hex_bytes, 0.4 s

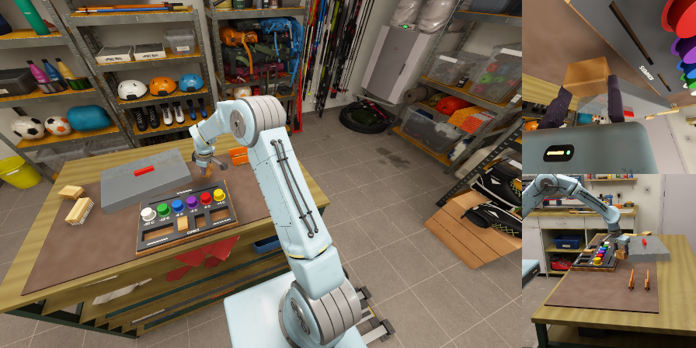R -242 571 581, -21 98 4, -18 0 -98, 54. Base. Camera 672, 0 71 70, 100 0 0

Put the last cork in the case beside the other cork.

8FFC786B777081354E496800800800
